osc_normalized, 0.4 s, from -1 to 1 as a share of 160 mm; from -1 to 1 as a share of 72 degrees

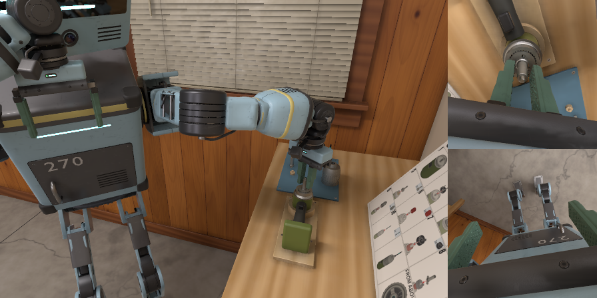R 299 2 370, 0 0 -100, 0 -100 0, 110. L 373 563 117, 0 -1 -100, -97 -23 0, 21. Base. Camera 930 72 615, -80 35 -48, 40 92 -1

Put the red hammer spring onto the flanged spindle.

[0.000, 0.000, 0.000, 0.000, 0.000, 0.000, -1.00, -0.001, 0.000, 0.154, 0.000, 0.000, 0.000, 0.63, 0.000, 0.000, 0.000]
